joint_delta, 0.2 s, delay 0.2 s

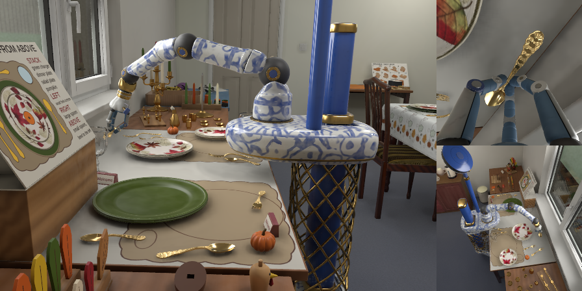R joints 11 70 -29 54 48 48 -47, 716 -244 85, 34 1 -94, 94 1 34, 3, tips 0 -13 147, 7 5 145, -6 4 146. Torso joints 558. Base. Camera 262 1426 457, 0 -97 -25, -100 0 2

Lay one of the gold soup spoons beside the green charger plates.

R500497501504500499497497t500508496i494495496m506494496 B438501501
